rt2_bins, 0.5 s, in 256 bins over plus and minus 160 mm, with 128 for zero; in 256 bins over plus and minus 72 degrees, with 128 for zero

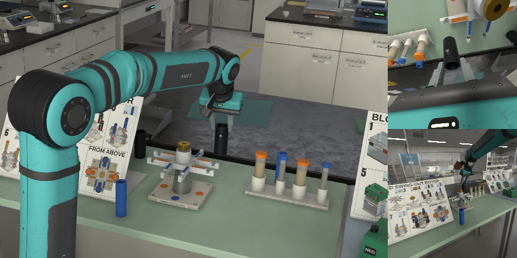R 624 -379 1001, 42 -13 -90, 29 96 0, 37. Camera -808 -219 1570, 92 -5 -38, -3 -100 6

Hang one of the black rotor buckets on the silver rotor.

0 91 147 122 129 128 116 192
